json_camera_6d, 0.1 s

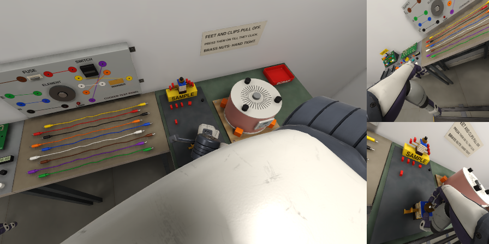R 74 81 728, 0 49 87, 24 -84 48, 17, tips 17 24 107, 17 69 108, 6 43 74, -10 40 64, -22 39 57. L -465 342 485, 0 50 87, 56 72 -41, 96, tips 15 12 123, 21 -106 124, 4 -106 125, -13 -107 122, -28 -104 102. Base. Head -34 60. Camera 1523, 0 -50 -87
{"right": {"position": [0.074, 0.081, 0.728], "rotation": [-0.970, -0.212, 0.119, 0.243, -0.843, 0.480], "gripper": 0.017, "thumb": [0.017, 0.024, 0.107], "index": [0.017, 0.069, 0.108], "middle": [0.006, 0.043, 0.074], "ring": [-0.010, 0.040, 0.064], "little": [-0.022, 0.039, 0.057]}, "left": {"position": [-0.465, 0.342, 0.485], "rotation": [0.828, -0.487, 0.277, 0.560, 0.719, -0.411], "gripper": 0.096, "thumb": [0.015, 0.012, 0.123], "index": [0.021, -0.106, 0.124], "middle": [0.004, -0.106, 0.125], "ring": [-0.013, -0.107, 0.122], "little": [-0.028, -0.104, 0.102]}, "base": [0.000, 0.000, 0.000], "head": [-0.594, 1.052]}

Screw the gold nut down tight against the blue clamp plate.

{"right": {"position": [0.073, 0.079, 0.729], "rotation": [-0.972, 0.199, -0.125, -0.235, -0.843, 0.484], "gripper": 0.018, "thumb": [0.016, 0.023, 0.107], "index": [0.017, 0.069, 0.107], "middle": [0.006, 0.044, 0.073], "ring": [-0.010, 0.040, 0.065], "little": [-0.021, 0.039, 0.059]}, "left": {"position": [-0.465, 0.342, 0.486], "rotation": [0.828, -0.487, 0.278, 0.561, 0.719, -0.411], "gripper": 0.096, "thumb": [0.015, 0.012, 0.123], "index": [0.021, -0.106, 0.124], "middle": [0.004, -0.106, 0.125], "ring": [-0.013, -0.107, 0.122], "little": [-0.028, -0.104, 0.102]}, "base": [0.000, 0.000, 0.000], "head": [-0.596, 1.050]}
